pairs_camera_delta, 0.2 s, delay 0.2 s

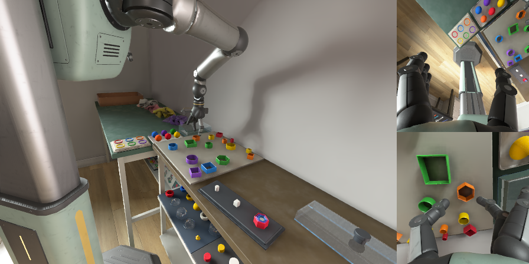R -6 -7 1025, -5 92 38, -38 -37 85, 53, tips 0 -36 145, 23 102 129, 0 35 147, -23 103 129. L -378 -343 817, -4 93 36, 97 13 -21, 126, tips 0 76 145, 23 -74 147, 0 -74 147, -23 -74 147. Camera 435, 4 -93 -36

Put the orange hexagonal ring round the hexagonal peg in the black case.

R: position x=-5 y=+6 z=+9 rotation rx=+0.5 ry=+1.3 rz=+0.6 grip=+1 thumb thumb_x=+0 thumb_y=-1 thumb_z=+0 index index_x=+0 index_y=+0 index_z=+0 middle middle_x=+0 middle_y=+0 middle_z=+0 ring ring_x=+0 ring_y=-1 ring_z=+1 | L: position x=+1 y=+0 z=-1 rotation rx=+0.0 ry=-0.1 rz=-0.1
